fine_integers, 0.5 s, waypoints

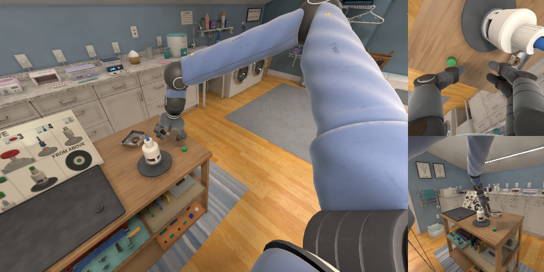R 752 -138 918, 38 11 -92, 50 81 30, 47, tips 0 -35 176, 15 35 177, -15 35 177. Camera 134 -42 1431, 69 -32 -65, -42 -91 0
75153,-13773,91795,8138,26677,3106,4716,0,-3491,17568,1517,3483,17724,-1517,3465,17729

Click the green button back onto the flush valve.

73410,-21288,85757,1711,24207,3364,4317,0,-3356,17629,1517,3234,17793,-1517,3198,17798
